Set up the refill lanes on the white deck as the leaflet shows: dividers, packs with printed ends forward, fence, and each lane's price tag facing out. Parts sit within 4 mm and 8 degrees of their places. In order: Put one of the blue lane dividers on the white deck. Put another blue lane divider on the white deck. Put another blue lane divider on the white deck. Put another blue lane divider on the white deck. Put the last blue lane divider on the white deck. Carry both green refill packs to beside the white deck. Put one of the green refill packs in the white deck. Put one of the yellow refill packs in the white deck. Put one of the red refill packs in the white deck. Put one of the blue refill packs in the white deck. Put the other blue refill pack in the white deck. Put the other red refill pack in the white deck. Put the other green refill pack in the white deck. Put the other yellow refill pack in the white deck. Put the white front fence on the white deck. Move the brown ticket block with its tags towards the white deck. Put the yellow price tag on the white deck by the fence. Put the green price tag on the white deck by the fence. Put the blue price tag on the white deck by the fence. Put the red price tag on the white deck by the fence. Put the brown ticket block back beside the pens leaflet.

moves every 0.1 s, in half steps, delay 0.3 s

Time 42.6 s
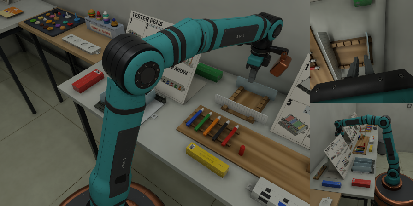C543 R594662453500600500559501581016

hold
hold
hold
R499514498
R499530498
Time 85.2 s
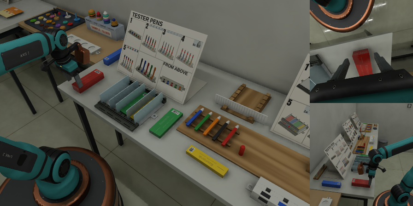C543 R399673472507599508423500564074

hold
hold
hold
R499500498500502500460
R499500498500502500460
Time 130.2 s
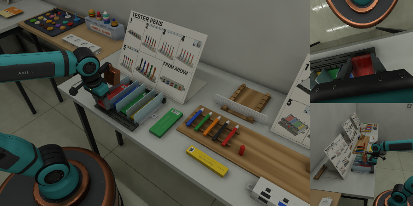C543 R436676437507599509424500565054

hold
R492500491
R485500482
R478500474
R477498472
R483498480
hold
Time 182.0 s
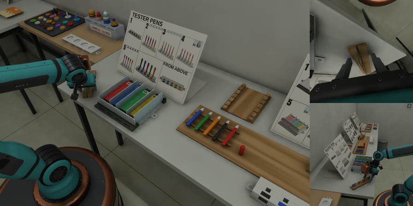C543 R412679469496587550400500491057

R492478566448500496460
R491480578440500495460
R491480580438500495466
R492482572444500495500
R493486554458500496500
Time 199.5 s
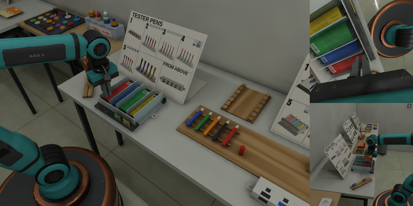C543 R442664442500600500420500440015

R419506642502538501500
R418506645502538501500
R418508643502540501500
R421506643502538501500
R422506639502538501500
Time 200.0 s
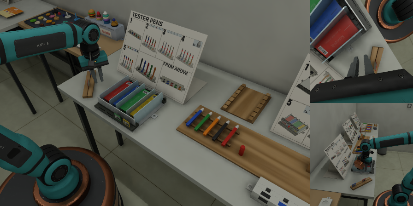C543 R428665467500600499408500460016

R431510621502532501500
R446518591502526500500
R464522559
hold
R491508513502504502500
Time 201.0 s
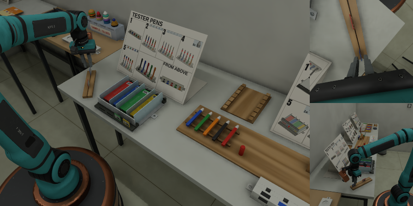C543 R409669501500600500400500491016

R504534500500498500500
R504534500
R502524500
R500512498502500500484
hold
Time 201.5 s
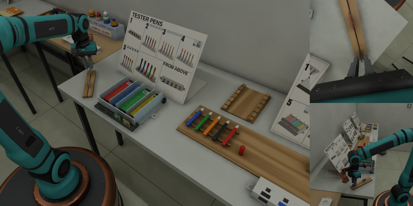C543 R409673501500600500400500491016

hold
hold
R500496498
R500478498
R503458492500498500500
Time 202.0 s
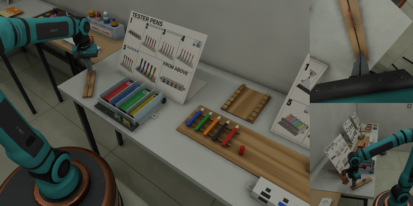C543 R410675501500600500400500491001

R511450473498492498500
R521454448498484498500
R537462415496474498500
R548466389496468500500
R557468369496462499500
R561470361496460499500
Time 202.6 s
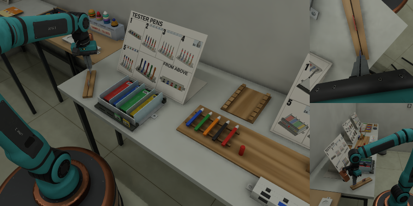C543 R411670499500600500401500488001

R563470357495458497500
R563470358495458496500
R564470357493458495500
R562472359495458498500
R562470359493458496500
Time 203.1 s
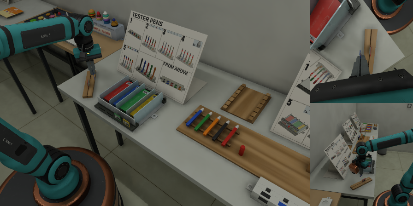C543 R421664476501600498406500465001

R563472359493456496500
R563484360494452494500
R561500363495450494500
R554534383494460495500
R542564407
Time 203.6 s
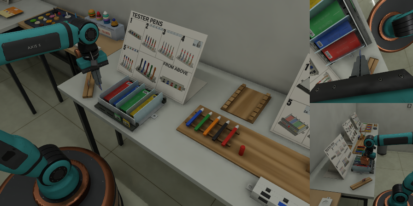C543 R433658450503600496419500441001

R528582439
R515580466
R507558484
hold
hold
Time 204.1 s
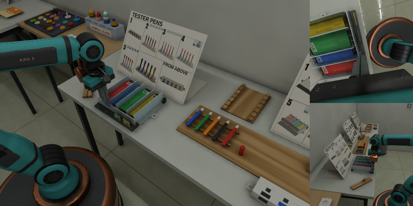C543 R443664429506600495435500424001

hold
hold
hold
hold
hold
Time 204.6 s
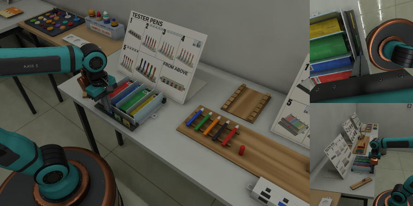C543 R444672427507600494436500424001

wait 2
R500498503
hold
R500502503
R498506501
R497508500
R496506498
R497504497
R496504495
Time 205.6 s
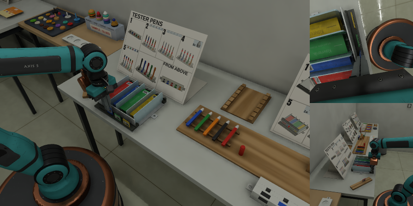C543 R444672428507600494436500424001

R495506497
R494506500
R496508501503500503500
R498510501508500509500
R502514499512500514500
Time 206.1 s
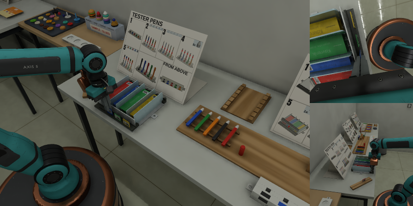C543 R444673428507600495436501424001

R502516499510500515500
R500518497
R500498500499500498500
hold
hold
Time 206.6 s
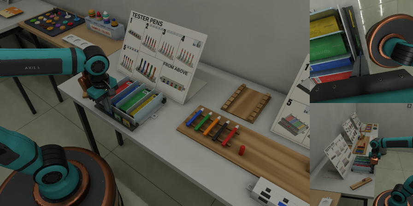C543 R444673428501600500435501424001

hold
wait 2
R499488498
R499480498
R499478498
hold
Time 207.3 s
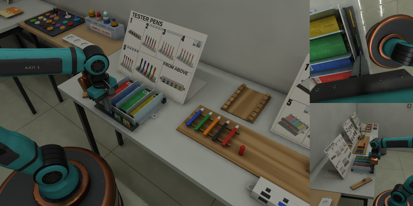C543 R444673428503600499436501424001

hold
hold
hold
R500500500
R498504501499500498500
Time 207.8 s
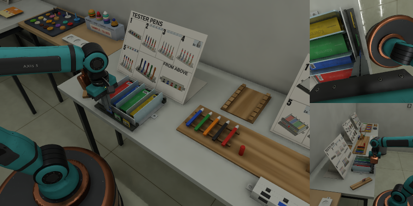C543 R444670428503600499436501424001

R498508501496500495500
R498512501493500495500
R497514500492500494500
R499512498
R497508497496500495500
R497504497
R496502495
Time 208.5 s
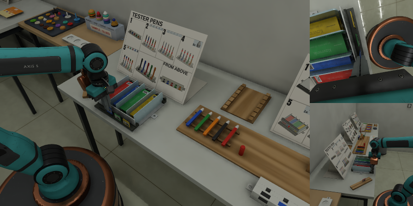C543 R444672428505600496436500424001

R495504497
R494504500
R497506503503500503500
R501506502506500508500
R504506499512500514500
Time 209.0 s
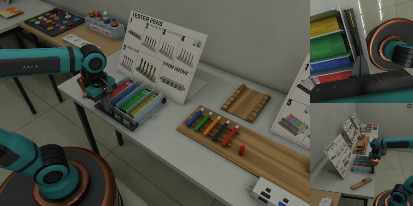C543 R443673427507600495436501424001

R503508497
R502508499508500509500
hold
R500504500
hold
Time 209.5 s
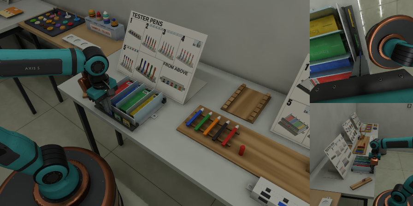C543 R443674427502600499436500424001

hold
R499500498500500500514
R499500498500500500507
hold
hold
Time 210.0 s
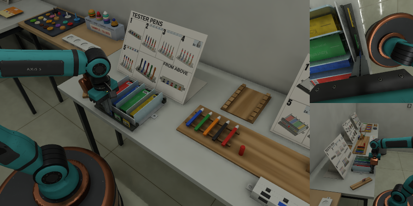C543 R444675427500600500436500424002

R499488498
R497462500
R494436508500502500500
R482418525500508500500
R467422548500518500500
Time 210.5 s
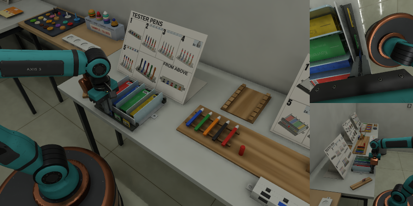C543 R443675427500600500436500423006

R449448573500532500500
R434478594500546500500
R426502608501554501500
R420514617501556501510
R418522621502556501500
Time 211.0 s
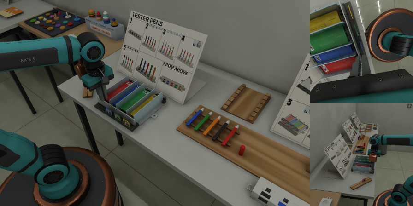C543 R439662435501600500428500430006

R416524624502556501500
R414526626502558501500
R413526627504558502500
R421524613504552501500
R433520595504542501500
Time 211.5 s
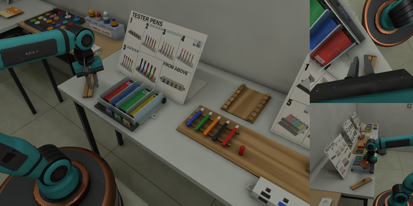C543 R424665456501600499408500460016

R455514563502530502500
hold
hold
R496500504502502500500
hold
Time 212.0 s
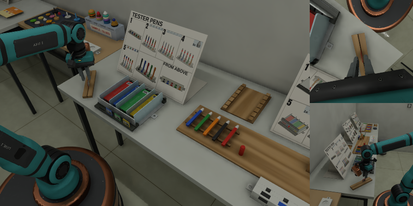C543 R412669475501600499401500489016

R498498500
hold
R500508498
R505520494
R505530494
R505534494
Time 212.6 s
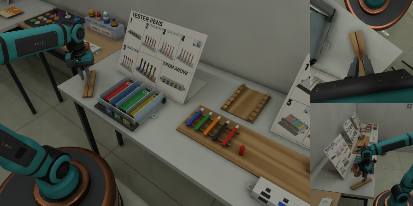C543 R411669476500600500400500490016

R500528498
R498518498500500500484
hold
hold
hold
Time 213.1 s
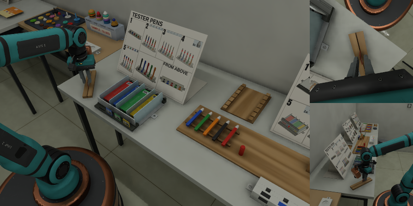C543 R412674476500600500400500490016

R498498498
R498482498
R498462496
R500454480500494500500
R500462456498484500500
R502476418496472500500
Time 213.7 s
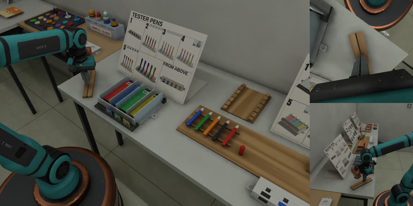C543 R412675475500600500400500491001

R506486386496460498500
R512494362494450497500
R523496354495442497500
R547498364493436496500
R572498384491432495500
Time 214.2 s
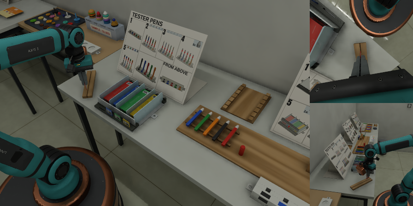C543 R412669464500600499403500476001

R593498409491430496500
R605500429491432495500
R595508449492444494500
R570518467494462495500
R541520482
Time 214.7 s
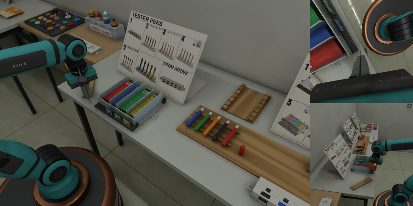C543 R423669441504600497421501439001

hold
R507508496
hold
hold
hold
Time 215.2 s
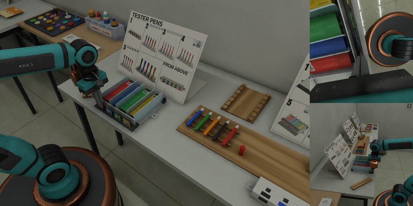C543 R434671436506600495436500423001

hold
R503500497
R506500498
R506504498
R502508499
R499508498
R497506497
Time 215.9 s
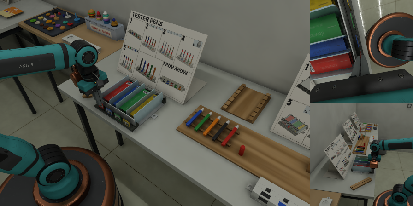C543 R434672435507600495436500423001

R496502495
hold
R494504500
R496506501501500502500
R498506501505500506500
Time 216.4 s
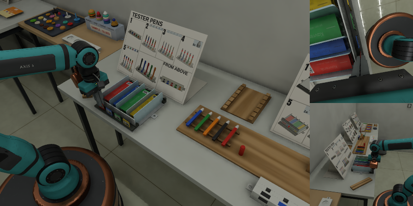C543 R435673435507600495436501424001

R502506499510500512500
R504506499512500514500
R502508499509500511500
R502506499
hold
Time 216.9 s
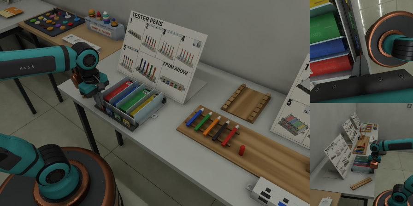C543 R434674435505600497436501424001

R500502500
hold
hold
R500500500500500500515
R499500498500500500507
hold
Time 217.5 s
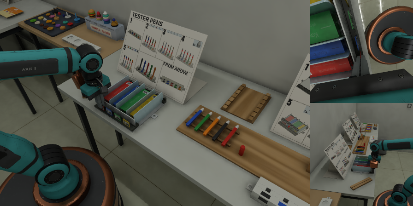C543 R435675435500600501436501424001

hold
R499490498
R497468500
R495444504
R489428515501502502500
